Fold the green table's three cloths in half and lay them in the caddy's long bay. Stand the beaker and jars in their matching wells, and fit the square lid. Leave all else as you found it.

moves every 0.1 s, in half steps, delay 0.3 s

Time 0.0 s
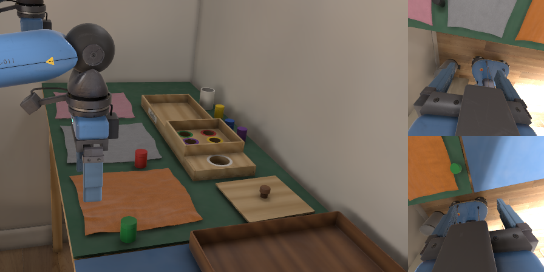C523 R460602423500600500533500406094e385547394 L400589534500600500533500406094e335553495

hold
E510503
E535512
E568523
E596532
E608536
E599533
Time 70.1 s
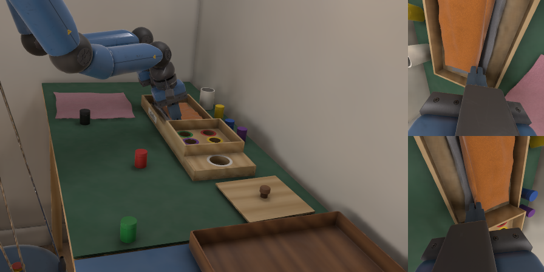C523 R493637584532594512588466533003e429569512 L476637631532594512412534467003e387581585

hold
L500500500
hold
R500500500500500500506 L500500500500500500506
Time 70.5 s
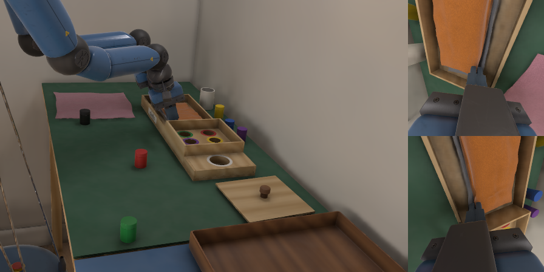C523 R492638583532594512588466533003e428570511 L475638630532594512412534467003e386581584

hold
L500498500
hold
R500500500500500500507 L500498500500500500508
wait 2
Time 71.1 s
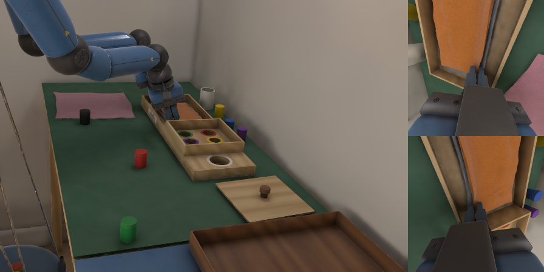C523 R492638583532594512588466533008e428570511 L475638630532594512412534467008e386581584

L500498500
R500498500 L500496500
R500496500 L500496500
R500492500 L500494500
R498484499499500502500 L498484499
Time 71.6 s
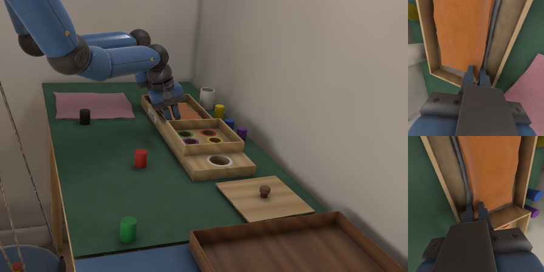C523 R492638583532594512588466533015e429570511 L475638630532594512412534467016e386581585

R495472497498500504500 L493472496498500504500
R491458496497500505500 L489460495497500505500
R487452494496500507500 L488450496496500507500
R488454496496500507500 L488454496496500507500
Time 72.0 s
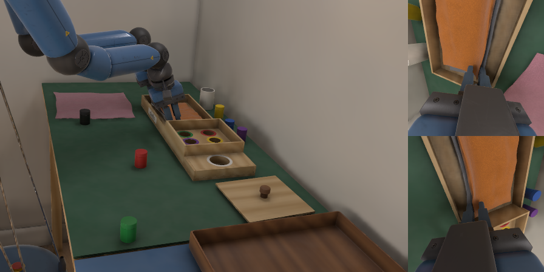C523 R492636583531594512588467533015e428570511 L475635630532594512412534467016e386581584

R490464497497500505500 L490464497497500505500
R494480499 L495480497
R498494499
hold
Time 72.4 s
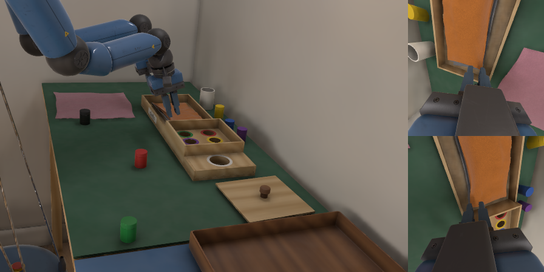C523 R489626582526596510590472534015e428570511 L472625629527596510410529467016e387581585

L500500500
B500501501
B500501511
B500500528
B500499544
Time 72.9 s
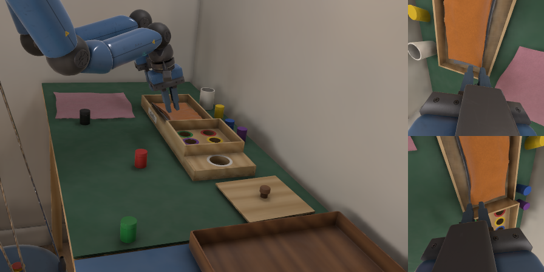C523 R489624582526596509590473534015e428570511 L472624629527596509410528466016e387581585

B500500555
B500500558
B500500554
B500500543
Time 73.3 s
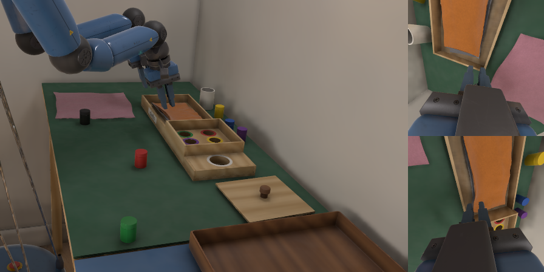C523 R482624594524596512586473543015e428570519 L460624639525596512414528458016e379581588

B500500526
hold
R501500498502500501500
hold
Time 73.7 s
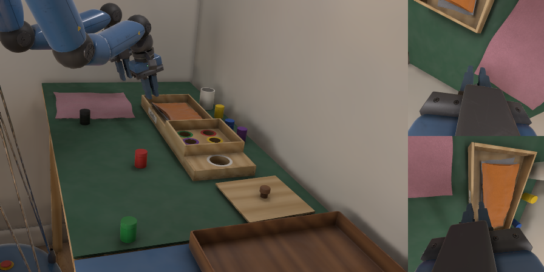C523 R469624610523596515579473555015e428570527 L441624652524596515421528446016e370581589

hold
hold
R484500497499502502504 L489502501499502502503
R470502492498506506508 L480502498498506506507
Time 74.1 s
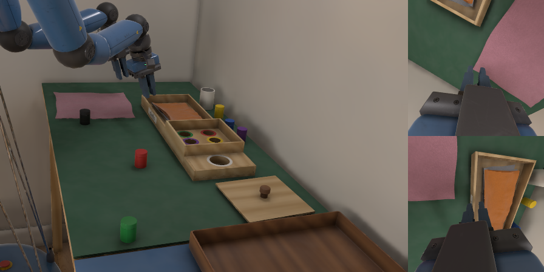C523 R468624611522596516579473556015e428570527 L440624653523596516421528445016e369581589

R460504491496508507500 L473504495496508507500
R455504490496510507514 L469504496496510507513
R447506488495512509500 L464506498495512509500
R444506488495512509506 L463506497496512510506
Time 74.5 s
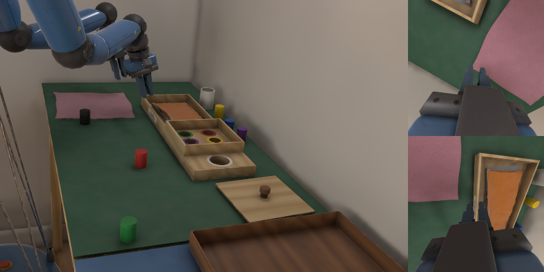C523 R464625611520597514581476554020e426571527 L437624653521597514419525447016e368581589

R441506488495512509500 L459506496495512512500
R440506487495512512506 L457506497495512512506
R438504486495512512500 L460506497495512512500
R440504487494512510505 L460506497494512510505
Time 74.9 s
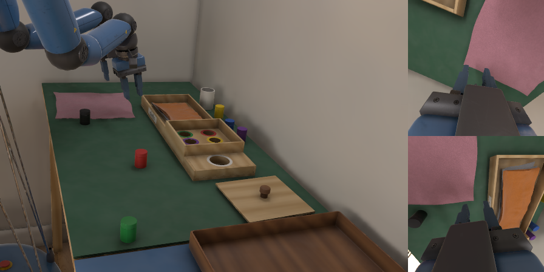C523 R452626608515598509587483547035e422572526 L429626652515598509413518454035e366581588

R442506487494512510500 L460506497495512509500
R445506489495512509504 L463506497496510510504
R450504491496510507500 L466506497496510510500
R457502492498510509500 L470504498496510507500
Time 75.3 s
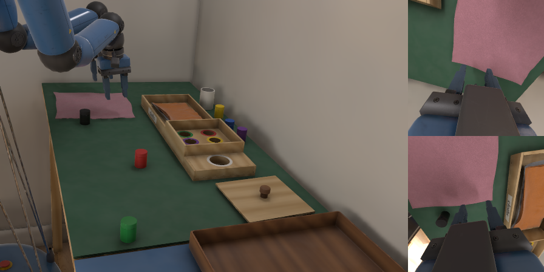C523 R439627605508600504592492539046e419573525 L420627651508600504408509462046e364582588

R467502492496508507500 L476504497498506506500
R474502493498504506500 L483502498498504506500
R486502498
R496500499500502500503 L497500500500502500503
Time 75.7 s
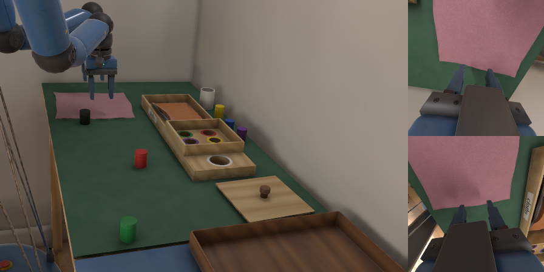C523 R429628603502600501595497532050e417574524 L413628651503600501405503468050e363582588

R500500500 L500500500
L500500500500500500500
hold
hold
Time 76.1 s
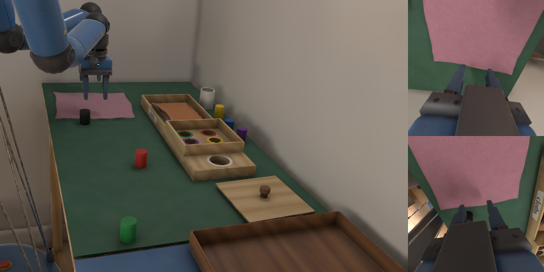C523 R426628603500600500596500530050e416574523 L411629650500600500405500470052e363582587

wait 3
L501498498
hold
hold
R500500497
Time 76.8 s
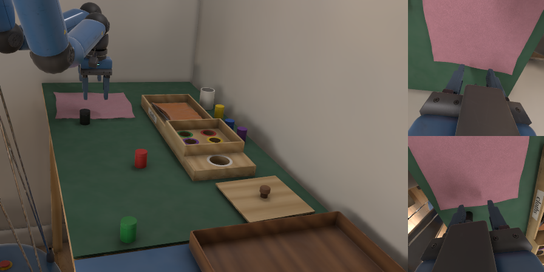C523 R426629603500600500596500530053e416574524 L411629650500600500405500470053e363582587

hold
L501500498
R500508500 L498508499
R500518500 L498518499
R500524500 L498524499
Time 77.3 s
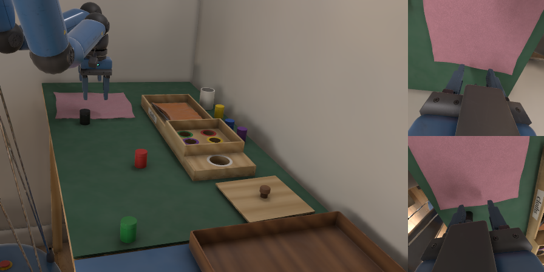C523 R426629602500600500596500530053e416574523 L411629650500600500405500470053e363582587

R500528500 L500528500
R497528500 L500530500
R497528500 L498530499
R498526499 L497526500
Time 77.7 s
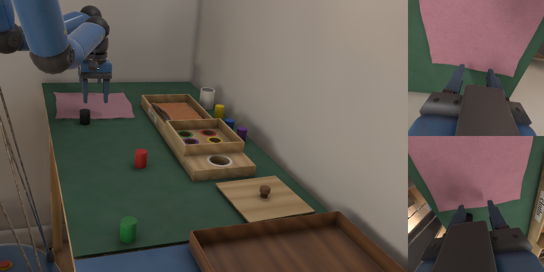C523 R426633603500600500596500530053e416574523 L411633650500600500405500470053e363582587

R500522500 L497522500
R500518500 L500518500
R500514500 L501514498
R500512500 L500512500
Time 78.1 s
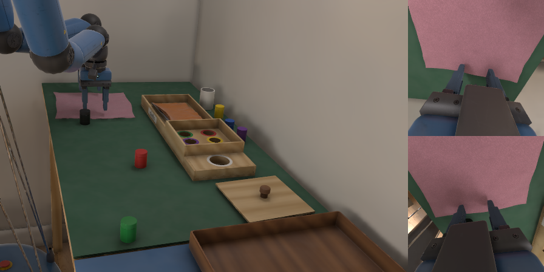C523 R425639602500600500596500530053e416574524 L411639650500600500405500470053e362582587

R500510500 L500510500
R500508500 L500508500
L500506500
R500502500 L498502499500500500497
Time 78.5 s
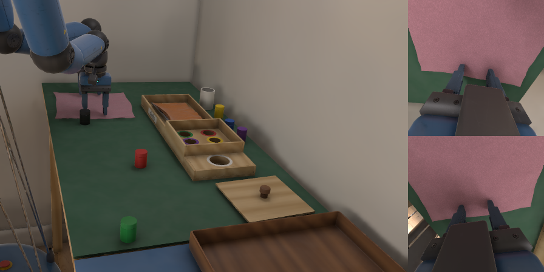C523 R425642603500600500596500530053e416574524 L411643650500600500405500470053e362582587

R500502500500498500497 L500502500500500500496
L500504500500500500490
R500502500500500500500 L500502500500500500509
hold
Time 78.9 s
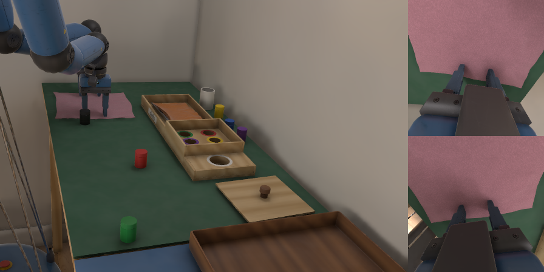C523 R425643603500600500595500530053e416573524 L411643650500600500405500470053e362582587

hold
hold
hold
R500502500500500500503
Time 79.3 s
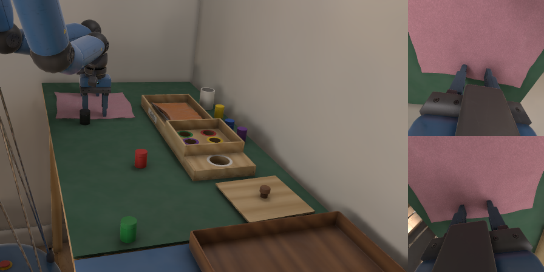C523 R425643603500600500595500530050e416573524 L411643650500600500405500470043e362582586

hold
hold
hold
R500502500500500500495 L498504499500500500496
hold
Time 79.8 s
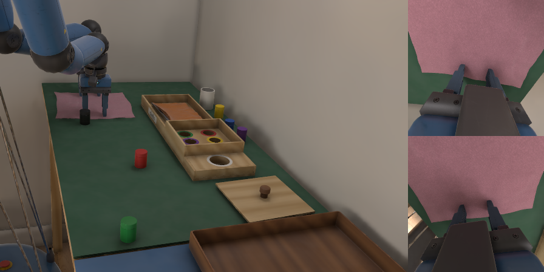C523 R425643603500600500595500530053e416573524 L411643650500600500405500470051e362582586

hold
hold
hold
hold
R500502500500500500495 L500502500498500499495
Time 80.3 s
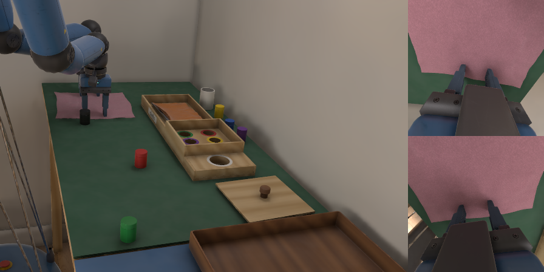C523 R425643603500600500595500530048e416573524 L411643650500600501405500470048e362582586

hold
hold
R501502498500500500495 L500504500500500500495
hold
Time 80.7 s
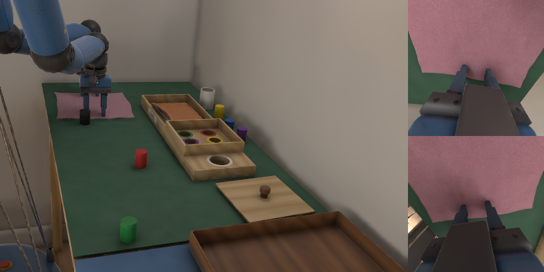C523 R425643603500600500595500530043e416573524 L410643650500600500405500470043e362582586

hold
R500502500500500500495 L501502498500500500495
hold
hold
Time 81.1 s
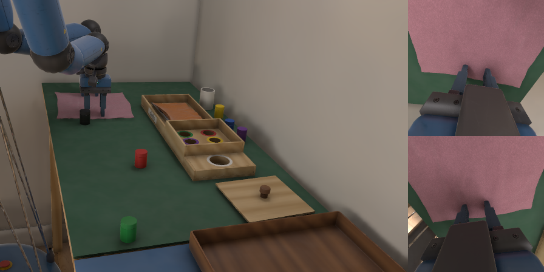C523 R425643602500600500595500530038e416573524 L410643650500600500405500470038e362582586

R502502501500500500495 L500504500500500500495
hold
hold
R500502500500500500495 L500504500497500500495
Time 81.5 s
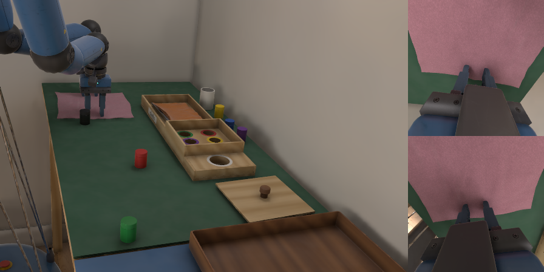C523 R425643602500600500595500530029e416573524 L411643650500600501405500470029e362582586

hold
L500504500500500500500
R500502500500500500496 L500504500500500500495
hold
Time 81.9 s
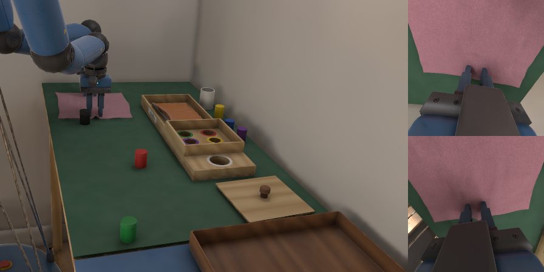C523 R425643602500600500595500530024e416573524 L411643650500600500405500470024e363582587

R502502501500500500497
hold
hold
R500502500500500500497 L500504500500500500495
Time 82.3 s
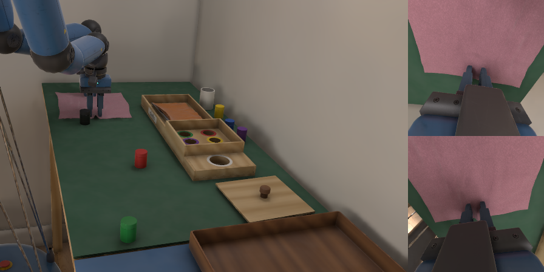C523 R425643602500600500595500530018e416573524 L411643650500600500405500470020e363582587

hold
hold
R500502500500500500495 L497504500500500500495
hold
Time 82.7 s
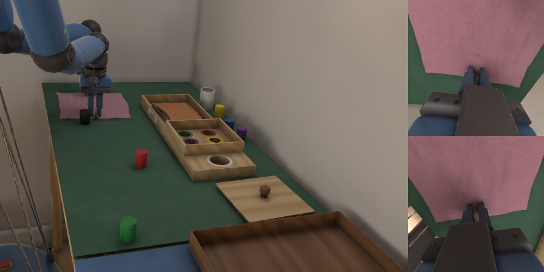C523 R425643603500600500595500530015e416573524 L411643650500600500405500470016e362582587

R501502498 L499504502499500502497
R501502498500500500494 L499504502499500502494
R501502498498500499494
hold
